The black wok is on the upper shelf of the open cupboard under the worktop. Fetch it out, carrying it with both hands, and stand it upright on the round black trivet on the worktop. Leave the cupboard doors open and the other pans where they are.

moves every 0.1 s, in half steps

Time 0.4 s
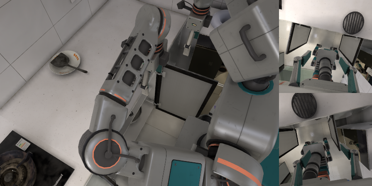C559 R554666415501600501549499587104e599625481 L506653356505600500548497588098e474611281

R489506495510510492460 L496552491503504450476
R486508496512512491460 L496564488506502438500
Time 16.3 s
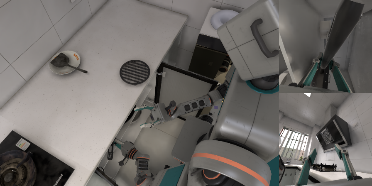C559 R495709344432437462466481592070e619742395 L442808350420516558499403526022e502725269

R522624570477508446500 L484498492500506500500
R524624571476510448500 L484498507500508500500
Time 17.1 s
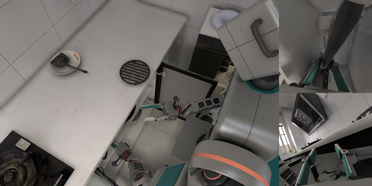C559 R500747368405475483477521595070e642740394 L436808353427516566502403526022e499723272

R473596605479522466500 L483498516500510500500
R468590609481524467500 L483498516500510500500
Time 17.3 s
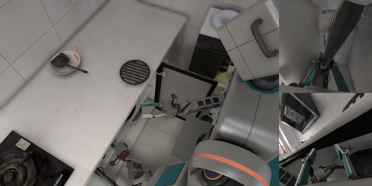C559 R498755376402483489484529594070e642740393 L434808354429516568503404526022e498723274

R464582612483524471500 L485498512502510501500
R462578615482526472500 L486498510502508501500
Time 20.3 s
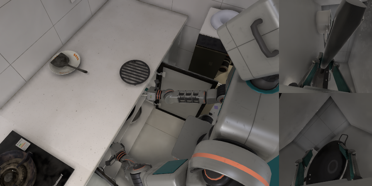C559 R477786430405513530532553579100e614742391 L431808355433516573505403526022e497721280

R452554555490508494500
R449564553485506486500
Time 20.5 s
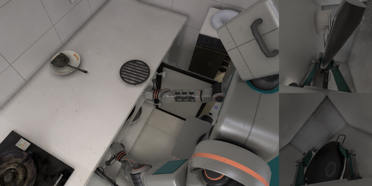C559 R473791434406515532535554577100e608741394 L431808355433516573505403526022e497721280

R449570553481502481500
R452574555479502477500
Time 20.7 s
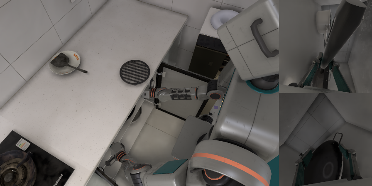C559 R469796438407521531538556574100e601739398 L431808355433516573505403526022e497721280

R460578550479502473500
R470580540481502470500
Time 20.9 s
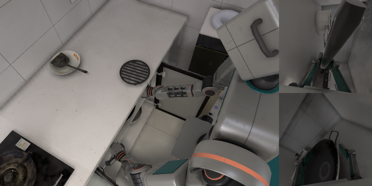C559 R466803442409529530542557570100e594737403 L431808355433516573505403526022e497721280

R484578523485502467500
R493570507488500469500
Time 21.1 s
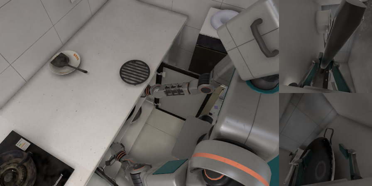C559 R464809444412538530547556568100e589735406 L431808355433516573505403526022e497721280

R498556499491500473500
R499542497492500479500
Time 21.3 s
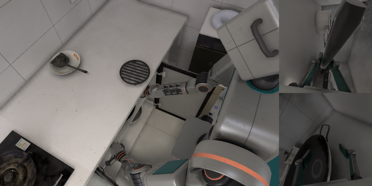C559 R464813444415544528551554567100e585733406 L431808355433516573505403526022e497721280

R500526500495500485500
hold
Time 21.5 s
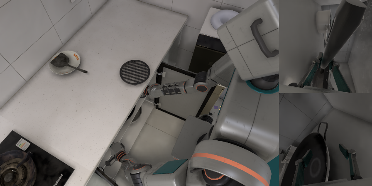C559 R464815444417548528553553566100e583732406 L431808355433516573505403526022e497721280

hold
hold
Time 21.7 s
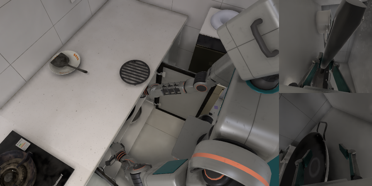C559 R464816444417549528553553566100e582732406 L431808355433516573505403526022e497721280

hold
R494504501500500500460
R490506501500500500460
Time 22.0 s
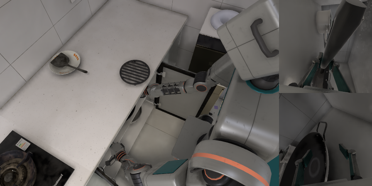C559 R464816444417549528553553566100e582732407 L431808355433516573505403526022e497721280

R490506501500500500460
R494504501500500500460
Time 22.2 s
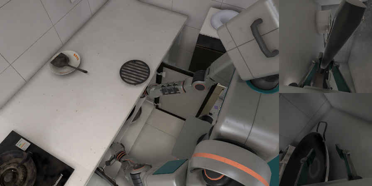C559 R463816444417549528553553566064e579730408 L431808355433516573505403526022e497721280

R497502501500500500460
R499500502500500500460
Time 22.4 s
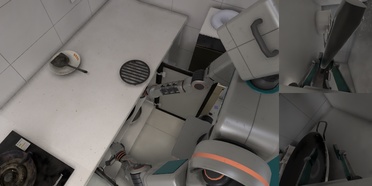C559 R463817444417549528553553566058e579730408 L431808355433516573505403526022e497721280

R500500500500500500460
R500500500500500500461
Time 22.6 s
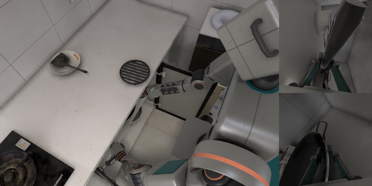C559 R463817444417549528553553566019e578729408 L431808355433516573505403526022e497721280

hold
hold
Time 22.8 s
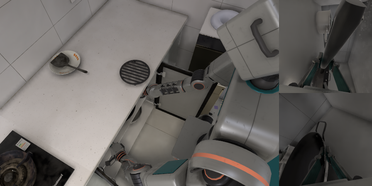C559 R463817445418549528554553566004e578729408 L431808354433516573505404526022e497721279

hold
hold
hold
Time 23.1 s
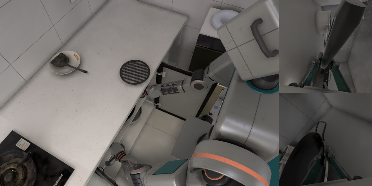C559 R463817445418550528554552566004e578729408 L431808354433516573505404526022e496721279

R497484498499498502500 L502486501
R496470500499496502500 L503472499502498501500e473482467
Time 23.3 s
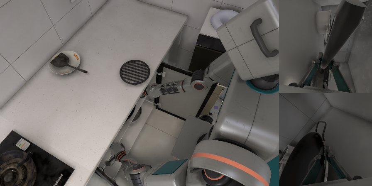C559 R463817445418550528554552566004e578730408 L431808354433517572504404526022e496720279

R489452498499494502500 L505456496502496501500e461468450
R487438494 L508442491503496502500
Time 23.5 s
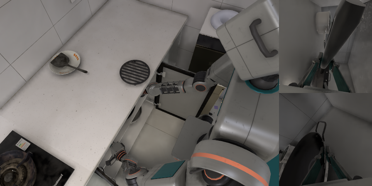C559 R462814445418551526554552566004e581732407 L431805354432517571503404527022e493718275

R499442490501494506500 L517446487
R517452487 L527454486
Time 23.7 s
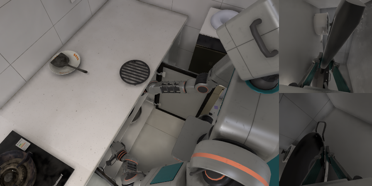C559 R462809444418551525553552567004e584733405 L433801353431517570503404527022e489715271

R521468489 L527470491
L518480494
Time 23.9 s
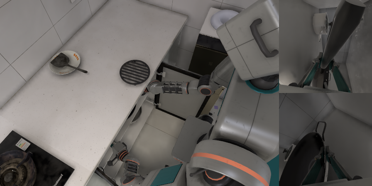C559 R464807443418551525553552567004e588735403 L435798352431517570503404527022e488713267

R505486496
L502494501502500501500
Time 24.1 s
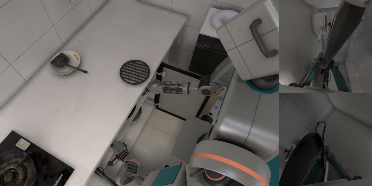C559 R464807443417550525552552567004e590736402 L435798352431517571504404526022e487713266

hold
hold
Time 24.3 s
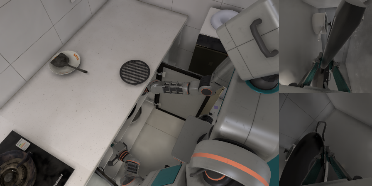C559 R464807443417550525552552567004e590736402 L435798352431517571504404526022e487713266

hold
R511484493501498503500 L514486497
R526472488 L527474491
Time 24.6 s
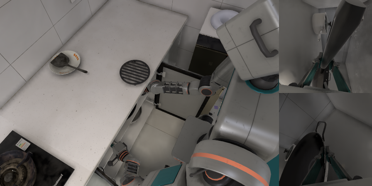C559 R464807443417550525552552567004e590736402 L435798352431517571503404526022e487712266

R545456481 L549460481
R560446471500496504500 L568448474503498502500
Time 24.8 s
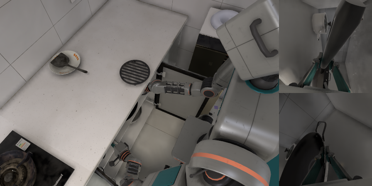C559 R467804442418551525553552567004e594738399 L438795351431517570503404527022e486711263

R576442465 L587444467
R589440459 L601442459502498504500e500484432
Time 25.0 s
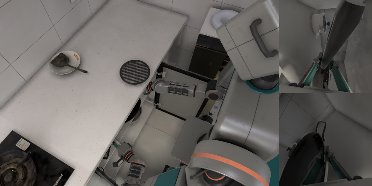C559 R473800440418551524552552568004e602740395 L445792348430517569503404527022e486709257

R597440454501496506500 L606440455
R599440451501494506500 L610442451503498502500
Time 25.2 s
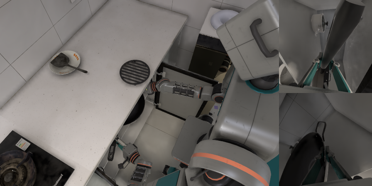C559 R480796437417551524552552568004e610741391 L453787345429517569503404527022e486708252

R599440451 L610442451
R597438449 L611440449503498502500
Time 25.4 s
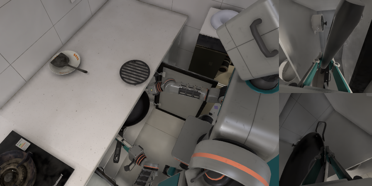C559 R488792433417551523551552569004e619742387 L461783341429517568502404527022e487707246

R597436449500494504500 L609438450
R597436449 L610438451502498501500e525500445
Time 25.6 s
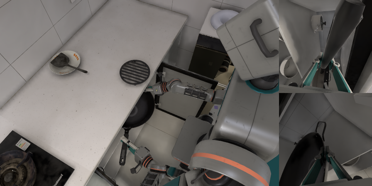C559 R496787429417551522551552569004e627741383 L470779337428517567502404527022e489707241

R599440451500494504500 L610440451e528504451
R599444451501494506500 L613444450503498502500e533510454
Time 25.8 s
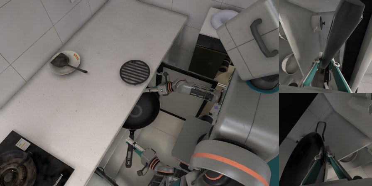C559 R503783426417551522550552569004e635740380 L478774334428517567502404527022e491707237

R600450449501494506500e618470484 L614450448503498502500e540516459
R601454447501494506500e619464486 L617454448503498502500
